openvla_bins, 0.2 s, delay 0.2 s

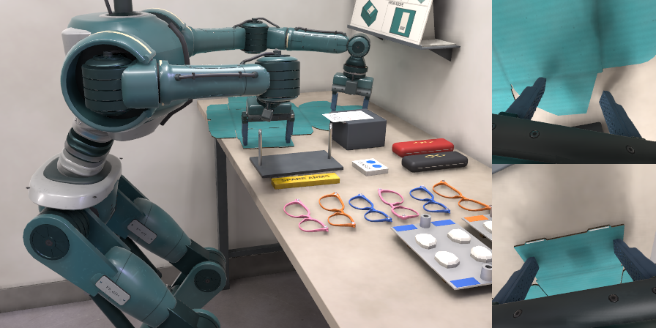R 56 -68 1468, -3 78 63, -99 6 -12, 105. L 300 -141 1608, -8 92 38, 95 19 -24, 76. Base. Camera 484, -1 -93 -36

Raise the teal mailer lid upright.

128 128 128 128 130 129 246 128 133 130 128 128 128 176 128 128 128
